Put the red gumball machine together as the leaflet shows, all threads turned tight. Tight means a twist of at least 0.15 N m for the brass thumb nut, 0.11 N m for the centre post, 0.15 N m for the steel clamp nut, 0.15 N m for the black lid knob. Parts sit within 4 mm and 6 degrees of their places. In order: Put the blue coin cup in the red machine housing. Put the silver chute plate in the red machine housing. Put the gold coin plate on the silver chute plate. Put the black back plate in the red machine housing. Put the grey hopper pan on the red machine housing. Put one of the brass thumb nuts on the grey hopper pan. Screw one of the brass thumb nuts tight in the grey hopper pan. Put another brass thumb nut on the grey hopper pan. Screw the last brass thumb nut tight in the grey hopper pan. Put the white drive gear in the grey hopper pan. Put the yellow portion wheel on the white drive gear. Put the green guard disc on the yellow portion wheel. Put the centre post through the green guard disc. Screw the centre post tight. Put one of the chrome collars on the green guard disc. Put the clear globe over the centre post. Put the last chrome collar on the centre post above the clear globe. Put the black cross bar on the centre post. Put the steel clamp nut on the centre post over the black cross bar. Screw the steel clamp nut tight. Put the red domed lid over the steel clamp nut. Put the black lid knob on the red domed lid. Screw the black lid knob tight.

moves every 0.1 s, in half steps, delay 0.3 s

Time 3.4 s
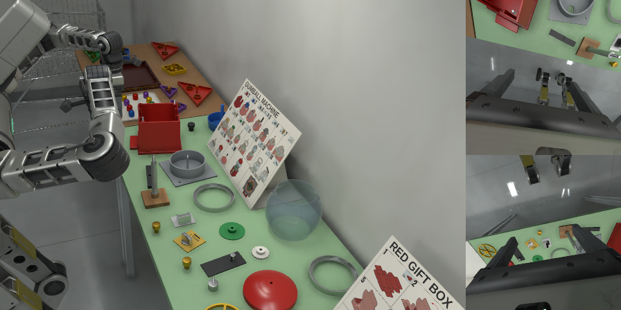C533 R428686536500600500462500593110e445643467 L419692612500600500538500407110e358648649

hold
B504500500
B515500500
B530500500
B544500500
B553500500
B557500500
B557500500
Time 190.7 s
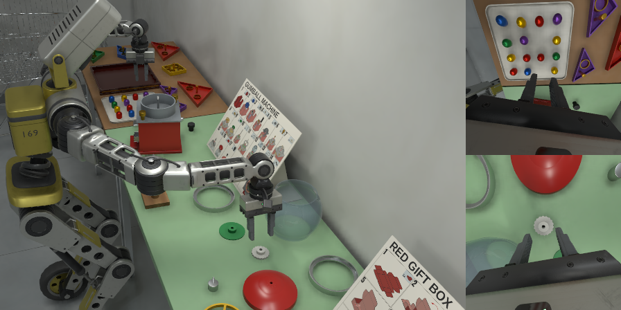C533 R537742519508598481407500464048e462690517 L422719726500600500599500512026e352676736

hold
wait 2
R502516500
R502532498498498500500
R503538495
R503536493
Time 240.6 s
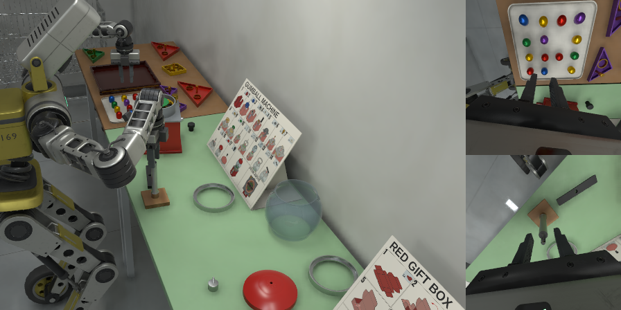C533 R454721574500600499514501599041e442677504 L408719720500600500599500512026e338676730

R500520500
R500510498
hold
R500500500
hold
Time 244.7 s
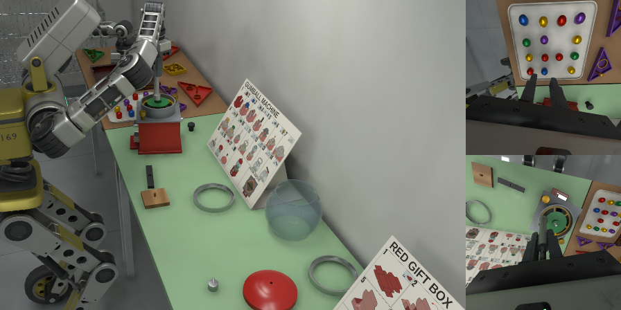C533 R448678656500600500425500567017e439647588 L408720720500600500599500512026e338676730

R500518510500496500500
R500514500
R502504498
hold
hold
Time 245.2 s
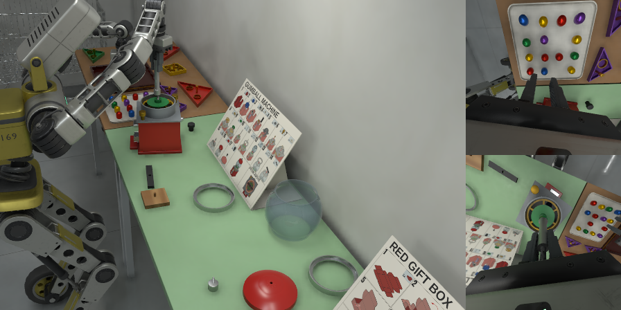C533 R447681663500600500419500559017e435650596 L408719720500600500599500512026e338676730

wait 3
R500500500
R502502502500500498500
R502506502
R500508502
R500510500
R500510500
R500508500
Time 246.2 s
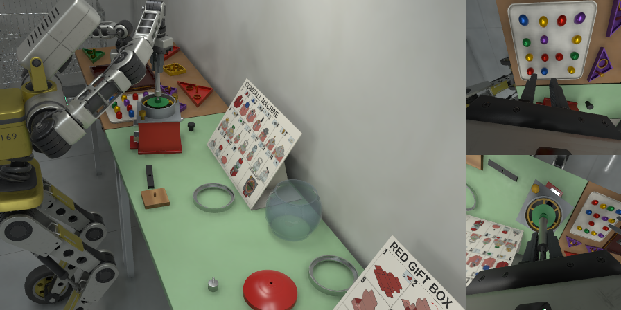C533 R447682664500600500420500559017e435650596 L408719720500600500599500512026e338676730

R500508500
R500506500
hold
R500502500
hold
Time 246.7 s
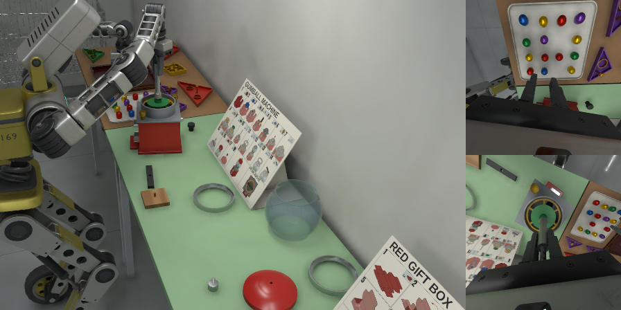C533 R447684664500600500420500559017e437651596 L408719720500600500599500512026e338676730

hold
R500504500500546500500
R500504500500594500500
R500504500500612500500
R500504500500612500500
R498504500500612500500e493488497
R498504502500612500500
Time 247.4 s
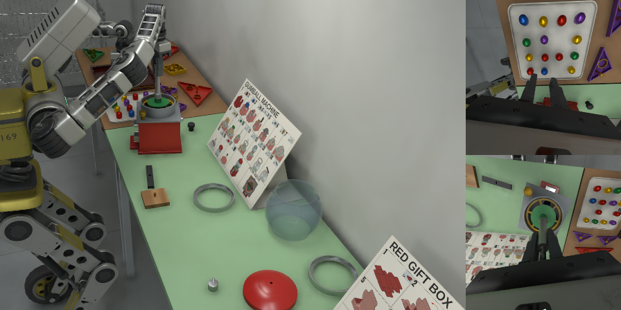C533 R447684663500600500453500588017e436650595 L408719720500600500599500512026e338676730

R498504502500612500500
R498504502502614500500
R498504502502614500500
R499504504502612500500e489486498
R501504504502612500500
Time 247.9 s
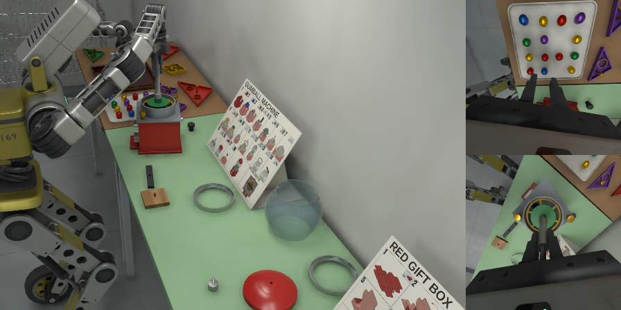C533 R447684663500600500554500584017e434647595 L408719720500600500599500512026e338676730

R501504504502612500500
R501504504502614500500
R501504504502614500500
R501504504502612498500
R503504504502612498500e484484501
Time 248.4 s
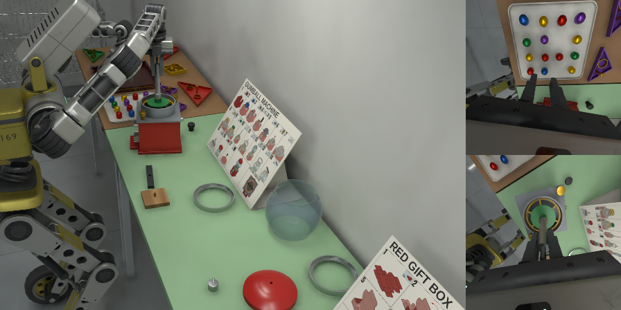C533 R447684663500600500600500495017e432644594 L408719720500600500599500512026e338676730

R503504504502614498500
R503504504502614498500
R505504503502612498500
R505504503502612498500
R505504503502614498500
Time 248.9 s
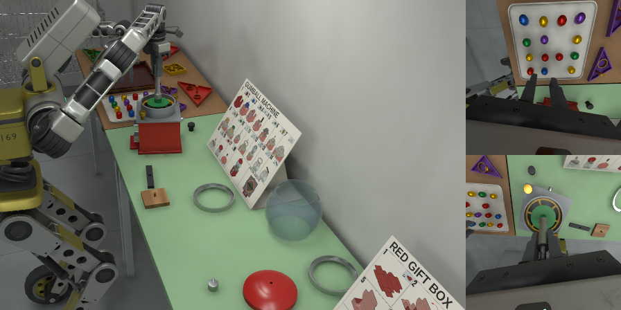C533 R447684663500600500545500410017e428641595 L408719720500600500599500512026e338676730

R504504501500614498500
R504504501500614498500e498498498
R504504501500614498500
R504504499500612498500
R504504499500604498500
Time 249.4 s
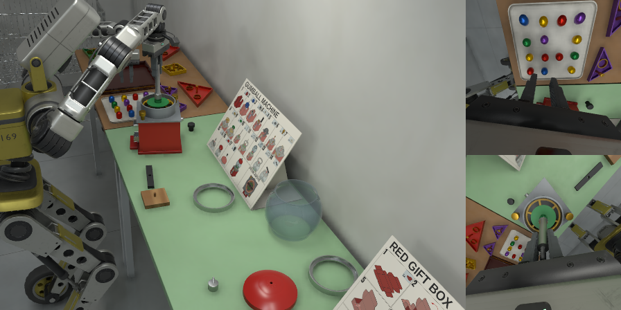C533 R447684663500600500444500417017e426639595 L408719720500600500599500512026e338676730

R502504500500566498500
R502504500500526498500
hold
hold
R500500500500500500500
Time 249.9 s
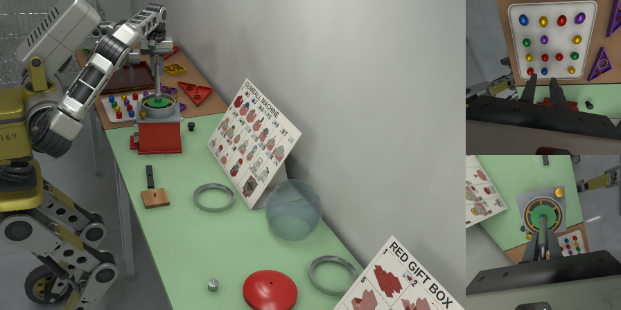C533 R447685664500600500401500484017e424638596 L408719720500600500599500512026e338676730

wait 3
R500500500500500500510
R500500500500500500509
hold
hold
R500500500500496500500
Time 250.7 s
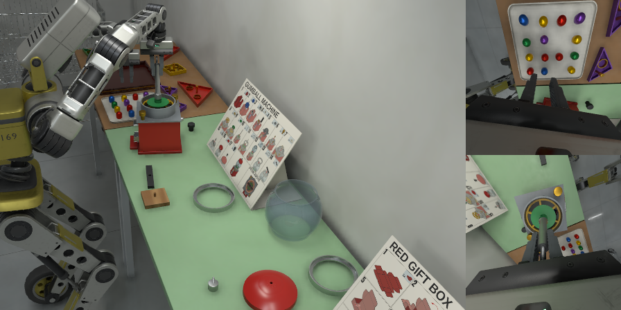C533 R447685664500600500401500485027e424638596 L408719720500600500599500512026e338676730

R502502500500462498500
R502504500500418498500
R502504500500394500500
R500500500500388500500
R500500500500388500500
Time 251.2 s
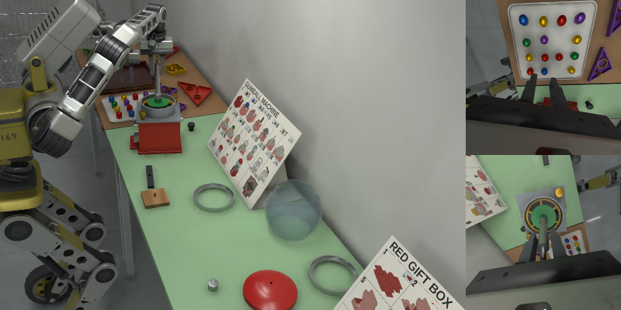C533 R447685664501600500406501465026e425639595 L408719720500600500599500512026e338676730

R500500500500388500500
R500500500500388500500
R500500500500388500500
R500500500500388500500e508508498
R500500500500388500500
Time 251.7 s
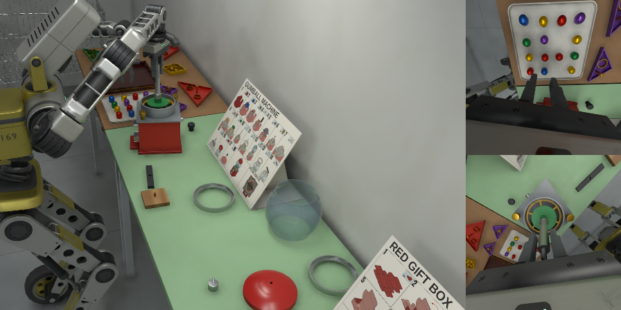C533 R447685664500600501485501401026e430642594 L408719720500600500599500512026e338676730

R500500500502388500500
R500500502502388500500
R500500500500388500500
R500500500500386498500
R500500500500386500500
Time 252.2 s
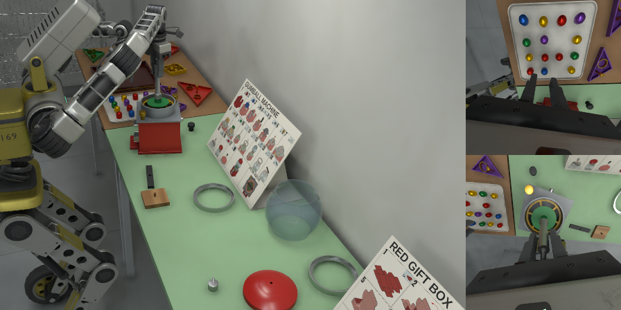C533 R447685664499600501579501438026e433645594 L408719720500600500599500512026e338676730

R500500500500388500500
R500502500500388500500
R500500500500388500500e502504502
R500500500500388500500
R498500500500388498500
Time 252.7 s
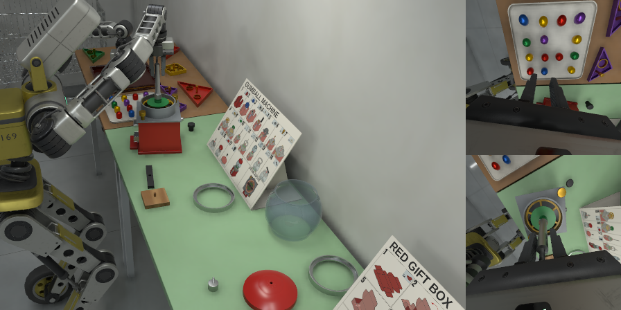C533 R447685664499600500592501539026e436649595 L408719720500600500599500512026e338676730

R500502500500388500500
R500500500500388500500
R500500500500388500500
R500500500500390500500
R500500500500426500500
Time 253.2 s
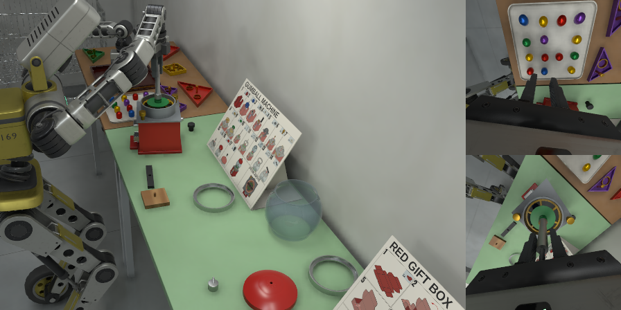C533 R447685664499600500510500599026e437651595 L408719720500600500599500512026e338676730

R500500500500470500500
hold
hold
R500500500500502500474
hold
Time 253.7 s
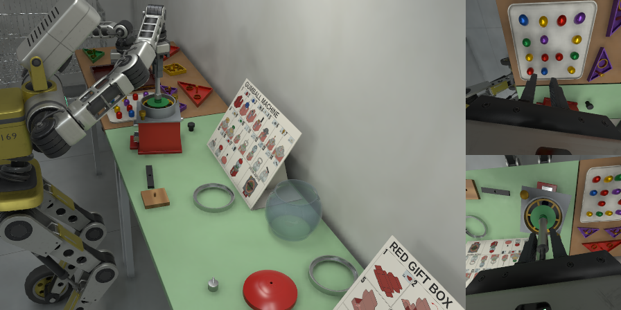C533 R447685664500600500447500585026e438652596 L408719720500600500599500512026e338676730

hold
hold
R500500500500502500500
R500500500500538500500
R500500500500584498500
R500500500500606498500
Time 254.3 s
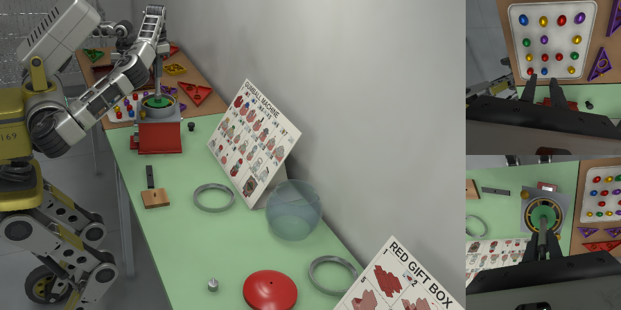C533 R447685663500600500448500586017e438652596 L408719720500600500599500512026e338676730

R500500500500612498500e490486500
R500500502500612498500
R500500502498612498500
R500500502498612498500
R500500502498612498500
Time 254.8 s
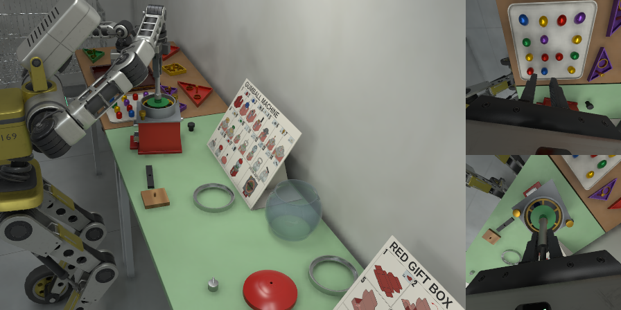C533 R447685663500600500538500592017e436650595 L408719720500600500599500512026e338676730

R500500502498612500500
R501500504498614500500
R501500504498614500500e486486503
R501500504498612500500
R501500504498612500500
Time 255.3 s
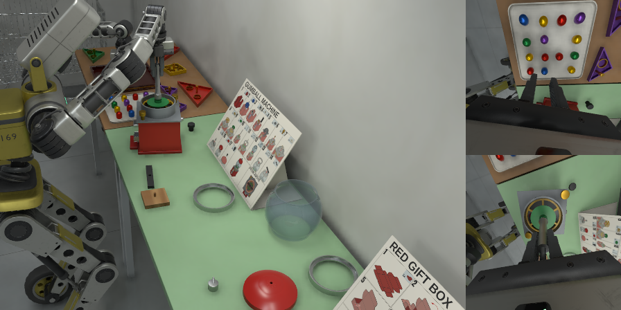C533 R447685663500600500599500511017e435648595 L408719720500600500599500512026e338676730

R503500504498612500500
R503500504498612500500
R503500504500614500500
R503500504500614500500
R503500504500612500500
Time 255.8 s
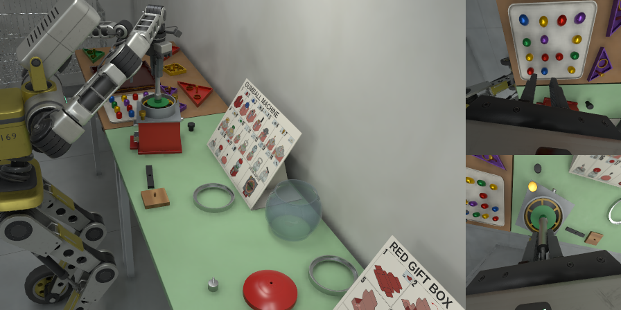C533 R447685663500600500559500419017e432644594 L408719720500600500599500512026e338676730

R505500503500612500500e481488506
R504500501500612500500
R504500501500614500500
R504500501500614500500
R504500501500612500500
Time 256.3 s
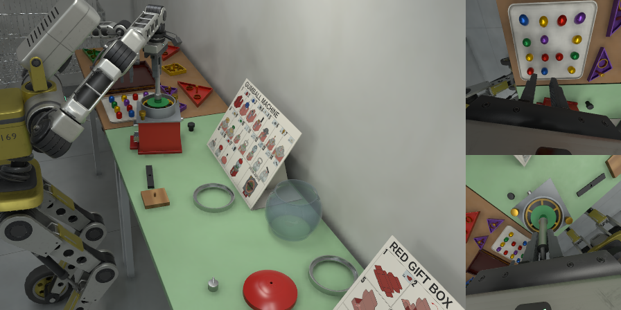C533 R447685663499600500458500409017e428641595 L408719720500600500599500512026e338676730

R504500499500608500500
R502500500500574500500
R502500500500530500500
hold
hold
